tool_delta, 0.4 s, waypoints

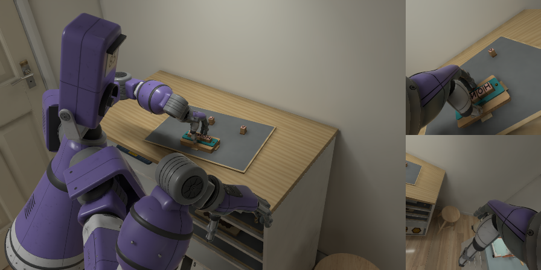R 20 632 526, 0 100 0, 91 0 42, 96, tips 15 -12 123, 21 106 124, 4 106 125, -13 107 122. L -82 913 1213, 0 100 0, -51 0 -86, 48, tips 14 -15 125, 24 -78 125, 6 -79 125, -10 -40 66. Base. Camera 961, -4 60 80, 100 7 0

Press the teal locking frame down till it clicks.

R500500500 L500500506500500500498t501498500i500501500m500501500r500500499
